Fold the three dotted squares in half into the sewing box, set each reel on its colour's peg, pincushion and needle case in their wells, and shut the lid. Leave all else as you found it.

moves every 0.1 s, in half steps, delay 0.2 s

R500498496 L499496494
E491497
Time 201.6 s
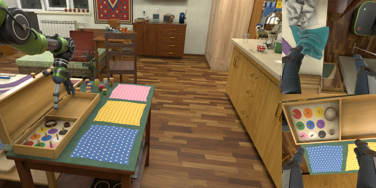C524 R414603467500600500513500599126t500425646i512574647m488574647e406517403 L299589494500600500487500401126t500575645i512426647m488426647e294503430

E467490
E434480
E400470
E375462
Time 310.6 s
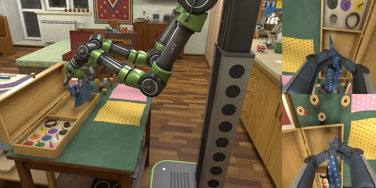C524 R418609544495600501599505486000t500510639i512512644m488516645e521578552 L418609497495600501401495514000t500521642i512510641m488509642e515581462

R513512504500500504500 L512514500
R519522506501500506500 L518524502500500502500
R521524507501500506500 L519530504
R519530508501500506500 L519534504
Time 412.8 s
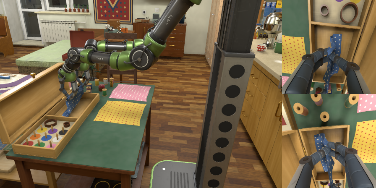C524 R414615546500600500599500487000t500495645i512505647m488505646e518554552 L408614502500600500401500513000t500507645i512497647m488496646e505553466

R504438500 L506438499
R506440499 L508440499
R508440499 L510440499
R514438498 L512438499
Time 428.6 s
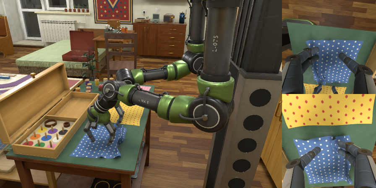C524 R465639475500600500599500487044t500469645i512531646m488530646e564566495 L461631428500600500401500514050t500534645i512467647m488467647e550566379

R500522498 L500504500
R502516500 L500504500
R502512500t500498500i500501500m500502501 L500506500
Rm500502500 L500506500
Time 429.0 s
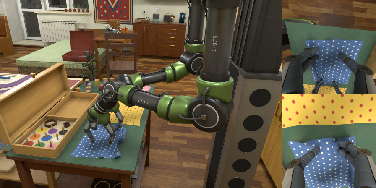C524 R464644475500600500599500487046t500468646i512531647m488531646e562566495 L460631428500600500401500514050t500534645i512467647m488467647e549566379

R504504499t500496500i500504500m500504500 L500506500
R508502499t500496500i500505500m500504500 L500506502
R512502498i500506500m500504500 L500506502
R514502498t500494500i500512500m500508500 L500506502
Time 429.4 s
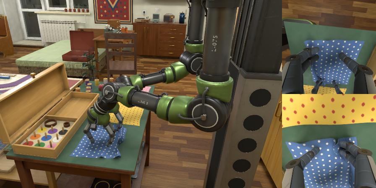C524 R465645475500600500599500487050t500465646i512532646m488533647e562566495 L460632428500600500401500514050t500534645i512467647m488467647e549566379

R516502498t500497500i500510500m500507500 L500506500
R516502498t500492500i500516500m500513500 L500506500
R516502498t500497500i500511500m500509500 L500506500
R514502498t500494500i500514500m500513500 L500508500
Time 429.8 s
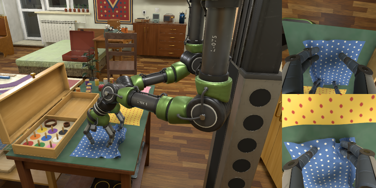C524 R466645474500600500599500487060t500461646i512538646m488537646e563566495 L460634429500600500401500514050t500534645i512467647m488467647e549566379

R512502500i500511500m500510500 L500508502
L500508502
R506500501t500499500i500505500m500504500 L500506502
R504494499t500507499i500496500m500496500 L500506500
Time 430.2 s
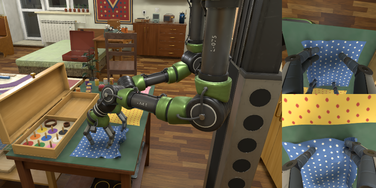C524 R468645474500600500599500487078t500454646i512550646m488549646e565566496 L460635429500600500401501514050t500534645i512467647m488467647e548566380

R504488499t500517498i500485500m500485500 L500508500
R502480500t500529494i500475498m500475498 L500510500
R500480500t500534490i500469495m500470495 L500512502
R498484500t500489501i500502500m500502500 L500512502
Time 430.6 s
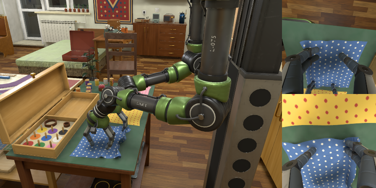C524 R468645474500600500599500487061t500465645i512543646m488543647e565566496 L459637429500600500401500514050t500534645i512467647m488467647e548566380

R494492501t500483505i500506502m500507502 L500512502
R494496501t500478506i500512503m500513503 L500512500
R494498501t500495502i500501501m500502501 L500512500
R494498501i500499500m500499500 L500512500
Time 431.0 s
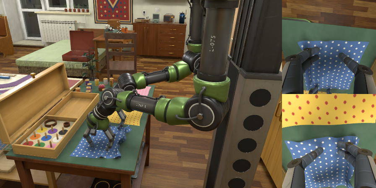C524 R467642474500600500599500487050t500467645i512534646m488534646e565566496 L459639429500600500401500514050t500534645i512467647m488467647e547566380

R494498501t500501500i500499500m500499500 L502512502
R494500501t500506499i500495499m500495499 L502512500
Rt500501500i500499500m500499500 L502510500
R498502500t500506499i500495499m500495499 L500508500
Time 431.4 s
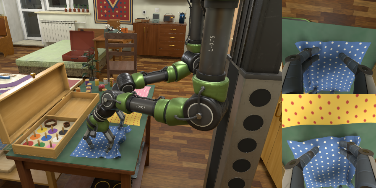C524 R466642474500600500599500487053t500465646i512535647m488535647e564566495 L459641429500600500401500514050t500534645i512467647m488467647e546567381

R500504500t500498500i500501500m500500501
Rm500501500 L502504500
Rm500501500
L502500500
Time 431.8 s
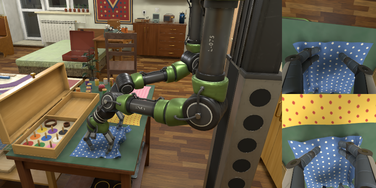C524 R465643475500600500599500487046t500469645i512531646m488532646e564566495 L459643430500600500401500514050t500534645i512467647m488467647e546567381

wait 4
R504498499
hold
hold
hold
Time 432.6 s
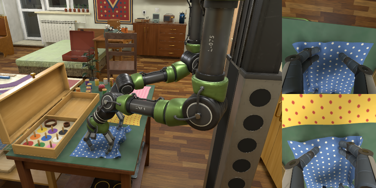C524 R466643475500600500599500487050t500466645i512533646m488532646e564566495 L459643430500600500401500514050t500534645i512467647m488467647e546567381

R502506500 L502506500
R502512500 L502512500
R502518498 L502518498
R502516498 L502516498
R502510498
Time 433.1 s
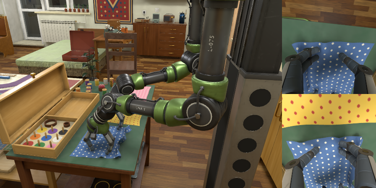C524 R466644475500600500599500487050t500466645i512533646m488532646e563566495 L459644429501600500401501514050t500534645i512467647m488467647e546567381

hold
hold
Rt500504500i500497500m500496500 Lt500496500i500504500m500504500
Ri500496500 Lt500495500i500505500m500505500
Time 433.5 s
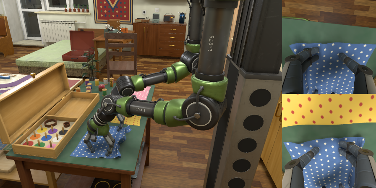C524 R466645474500600500599500487050t500466645i512533646m488532646e563566495 L459645429500600500401500514050t500534645i512467646m488467647e546567381

Rt500505500
R502504500i500496500m500496500 L502504500t500495500i500505500m500505500
Rt500505500i500496500m500496500 Lt500495500i500505500m500505500
Rm500496500 Lt500495500m500505500
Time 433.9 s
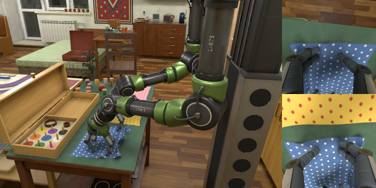C524 R466645474500600500599500487046t500468645i512531646m488530646e563566495 L459645429501600500401501514044t500530645i512469647m488468647e546567381

Rt500505500i500496500m500495500 Lt500495500i500505500
Rt500505500i500496500m500495500 Lt500495500i500505500m500506500
Rt500500499i500496500 Lt500495500i500505500
Rt500499500i500496500m500495500 Lt500495500i500506500
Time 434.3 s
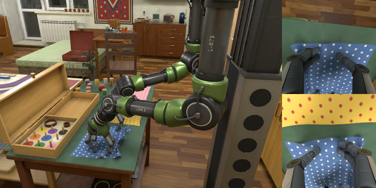C524 R466645474500600500599500487041t500470646i512530646m488527646e563566495 L459645429501600500401501514039t500525646i512470647m488469647e546567381

Ri500496500m500495500 Lt500495500m500501500
Ri500496500 Lt500495500i500501500
Ri500496500m500495500 Lt500494500
Ri500495500m500495500 Lt500494500
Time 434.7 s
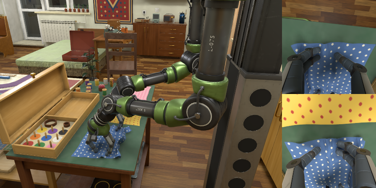C524 R466645474500600500599500487039t500469645i512527646m488524647e563566495 L459645429501600500401501514033t500520646i512470647m488470647e546567381

Rm500499500 Lt500494500
Ri500496500 Lt500494499
Ri500495500 Lt500493499i500501499
Lt500493499
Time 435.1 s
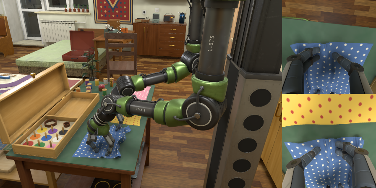C524 R466645474500600500599500487037t500469645i512523646m488524647e563566495 L459645429500600500401501514029t500515646i512469647m488469647e545567381

Ri500495500m500499500 Lt500495500
Lt500496500m500501500
Rt500505499i500496499m500495499 Lt500495500
Rt500518494i500486495m500486495 Lt500495500
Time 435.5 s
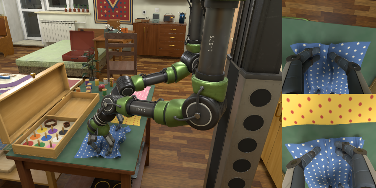C524 R466645474500600500599500487037t500469646i512522647m488524647e563566495 L459645429501600500401501514022t500508645i512469646m488470647e546567381

Rt500530488i500477491m500477491 Lt500495500m500501500
Rt500530487i500474490m500477491 Lt500494497i500504500m500506499
Ri500482493m500483494 Lt500483490i500515497m500516496
Rt500513495i500486495m500487496 Lt500474482i500524493m500526492
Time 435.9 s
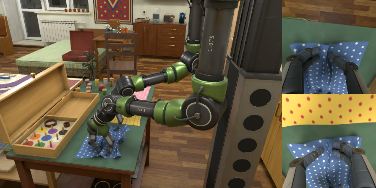C524 R466646474501600500599499487010t500485641i512511643m488512643e563566495 L459645429500600500401500514019t500505646i512469646m488469647e545567381

Lt500476483i500525492m500526492
Rt500514494i500486494m500487495 Lt500482487m500521493
Rt500516493i500485494m500486494
Rt500516492i500484493 Li500518494
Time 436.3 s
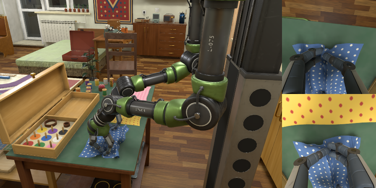C524 R466646474500600500599500487000t500493639i512504642m488504642e563566495 L459646429501600500401501514000t500493639i512480644m488478645e546567381

Rt500517492m500485493
Rt500517491i500483492m500484492 Lt500482487
Li500519493
R502500500t500518490i500482491m500483492 L500498500
R500492500 L500490500
R500482498 L498482500
R500472498i500482491m500483491 L498472500
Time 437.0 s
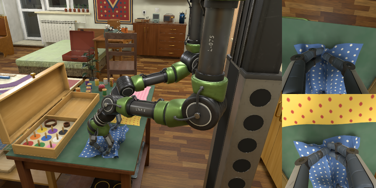C524 R466645474500600500599500487000t500493640i512503643m488503643e563566495 L459646429501600500401501514000t500493639i512480645m488478645e546567381

R502466498t500520489 L498466502t500482488m500519493
R504462498i500482490 L498460502i500518493
R504458498 L498456502
R502454498 L496454502t500483487i500519493m500520492
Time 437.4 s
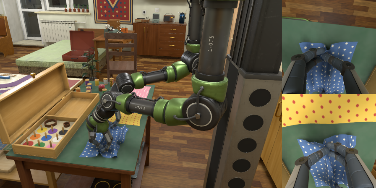C524 R466641474500600500599500487000t500493641i512502644m488502644e564566495 L458641430500600500401500514000t500491639i512481644m488481645e546567381

R500448500 L496448502
R498442500 L496444501
R498438500 L496438501
R496436499 L496436501
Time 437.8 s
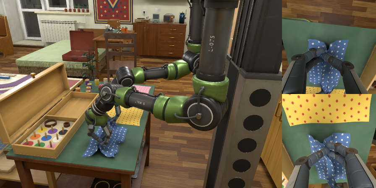C524 R466633474500600500599500487000t500493641i512502644m488502644e565566496 L458633430500600500401500514000t500491639i512481645m488481645e546567381

R496436499 L494436503
R494440499 L492440501
R488444502 L486444502
R480448503 L476450503
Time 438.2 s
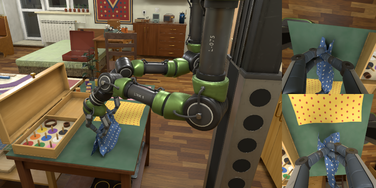C524 R465621474500600500599500487000t500493641i512502644m488502644e565566496 L456621430500600500401500514000t500491639i512481645m488481645e546567381

R466452504 L462452505
R450454506 L448454507
R438456508 L438456508
R433458511 L435458508
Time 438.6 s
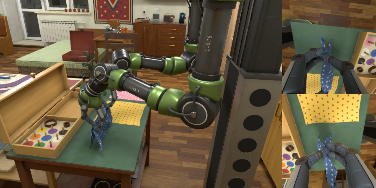C524 R459613474500600500599500487000t500493641i512502644m488502644e560567494 L451613431500600500401500514000t500491639i512481645m488481645e541567384

R437464508 L437464508
R446470507 L446468507
R462478505 L462478505
L480486505
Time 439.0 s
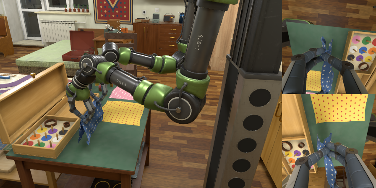C524 R448607476500600500599500487000t500493641i512502644m488502644e549566491 L440607432501600500401501514000t500491639i512481645m488481645e532566389

hold
hold
hold
hold
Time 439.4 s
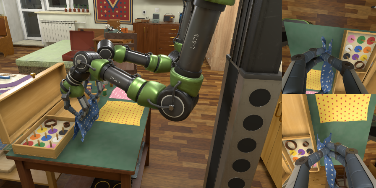C524 R446605476500600500599500487000t500493641i512502644m488502644e546566491 L437605433500600500401500514000t500491639i512481645m488481645e529565391

hold
hold
hold
hold
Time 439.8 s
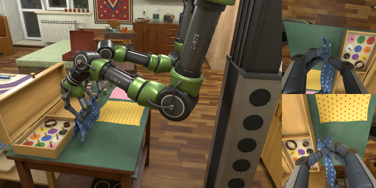C524 R446605476500600500599500487000t500493641i512502644m488502644e546566491 L437605433500600500401500514000t500491639i512481645m488481645e529565391

hold
hold
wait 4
B500495500
B500485500
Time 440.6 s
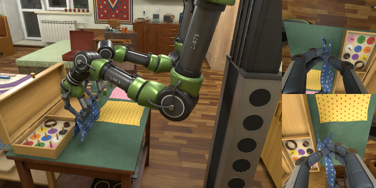C524 R446605476500600500599500487000t500493641i512502644m488502644e546566491 L437605433500600500401500514000t500491639i512481645m488481645e529565391

L502498502 B500472500
B500459500
B500449501
B500441501
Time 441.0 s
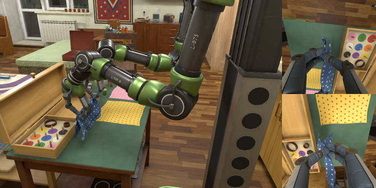C524 R446605480500600500599500487000t500493641i512502644m488502644e547566497 L437605437500600500401500514000t500491639i512481645m488481645e530565396

B500437500
B500436500
B500438500
B500442500
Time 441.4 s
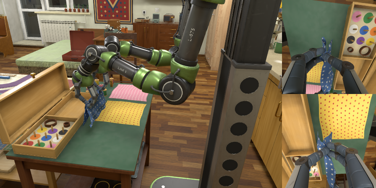C524 R450605508500600500599500487000t500493641i512502644m488502644e551566526 L441605465500600500401500514000t500491639i512481645m488481645e534565426

B500449500
B500458501
B500469500
B500482500
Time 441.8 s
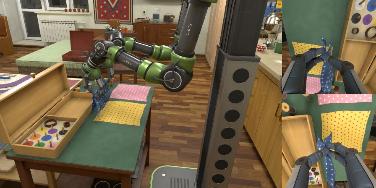C524 R452605529500600499599500487000t500493641i512502644m488502644e553566544 L444605486500600499401500514000t500491639i512481645m488481645e536565443

hold
hold
hold
hold
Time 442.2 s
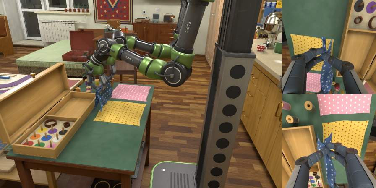C524 R453605538500600499599500487000t500493641i512502644m488502644e554566552 L445605495500600499401500514000t500491639i512481645m488481645e537565452

hold
hold
hold
hold
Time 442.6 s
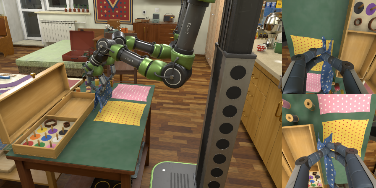C524 R453605537500600500599500487000t500493641i512502644m488502644e554566552 L445605494500600500401500513000t500491639i512481645m488481645e537565452

hold
hold
R502508500e498508500 L502508500e498508500
R502524500e498524500 L502524500e498524500
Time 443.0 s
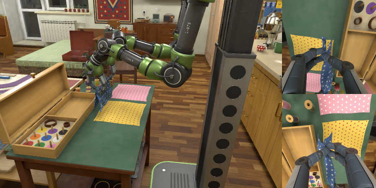C524 R453605537500600500599500487000t500493641i512502644m488502644e554566552 L445605494500600500401500514000t500491639i512481645m488481645e537565452

R502544502e498540500 L502542500e498540500
R502556500e500550500 L502556500e500550500
R502562500e500552500 L502562500e500552500
R502556500e500552500 L502558500e500552500
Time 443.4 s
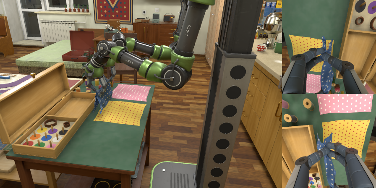C524 R453610537500600500599500487000t500493641i512502644m488502644e554571552 L445610494500600500401500514000t500491639i512481645m488481645e537571452

R502544500e498552500 L502544500e498552500
R502526500e496542499 L502526500e496542502
hold
hold
